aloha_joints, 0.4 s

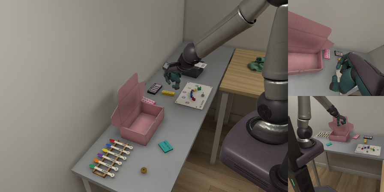R joints 16 13 21 123 -62 18 75, 493 4 233, 0 1 -100, 96 -27 -1, 11, tips 17 29 107, 18 66 108, 6 44 74, -10 40 66, -21 39 60. Torso joints 716. Base. Camera -85 689 840, 60 -53 -59, -69 -72 -5
[0.275, 0.235, 0.365, 2.151, -1.088, 0.311, 1.314, 0.11, 0.017, 0.029, 0.107, 0.018, 0.066, 0.108, 0.006, 0.044, 0.074, -0.010, 0.040, 0.066, -0.021, 0.039, 0.060, 0.716, 0.000, 0.000, 0.000]

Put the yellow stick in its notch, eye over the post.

[-0.180, 0.463, 0.370, 2.043, -1.310, 0.721, 2.077, 0.08, 0.017, 0.032, 0.105, 0.018, 0.060, 0.106, 0.006, 0.044, 0.073, -0.010, 0.040, 0.065, -0.021, 0.039, 0.059, 0.716, 0.000, 0.000, 0.000]
